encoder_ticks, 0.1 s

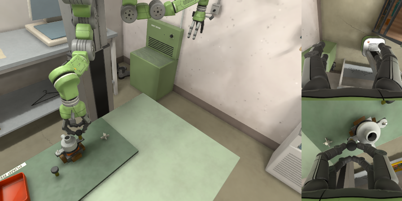R joints 54 -33 74 65 132 132 -154, 287 -478 121, 0 0 -100, -63 -78 0, 22, tips 18 -19 147, 18 19 147, -18 6 142, -18 -6 142. L joints 39 -8 93 32 108 162 158, 418 475 287, 0 0 -100, 0 -100 0, 126, tips 18 74 147, 18 -74 147, -18 -74 147, -18 74 147. Torso joints 808. Base. Camera 775 -781 745, -35 67 -65, 85 52 8
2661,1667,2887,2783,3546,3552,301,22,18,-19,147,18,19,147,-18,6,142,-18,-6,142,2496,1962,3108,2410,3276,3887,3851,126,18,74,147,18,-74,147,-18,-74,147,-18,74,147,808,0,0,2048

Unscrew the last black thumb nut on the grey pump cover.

2655,1676,2870,2798,3537,3563,397,23,18,-19,146,18,21,147,-18,6,142,-18,-7,142,2496,1962,3108,2410,3276,3887,3852,126,18,74,147,18,-74,147,-18,-74,147,-18,74,147,808,0,0,2048
